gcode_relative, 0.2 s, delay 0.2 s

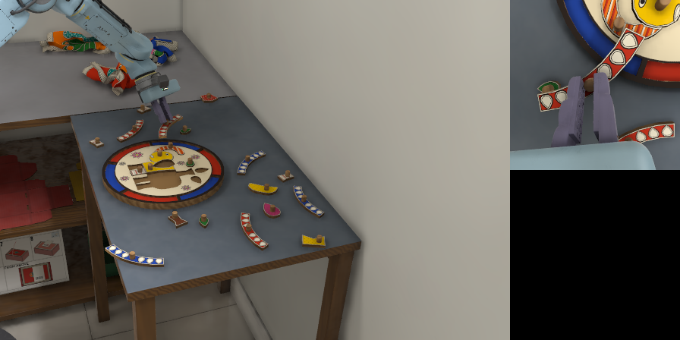R 658 142 73, 26 -52 -81, -89 -45 0, 11. Base. Camera 292 -1278 831, 35 77 -53, 92 -38 6

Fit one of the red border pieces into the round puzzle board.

G91 G1 X-36.6 Y-15.0 Z-1.1 A-0.2 B-0.1 C-6.8 S0.0
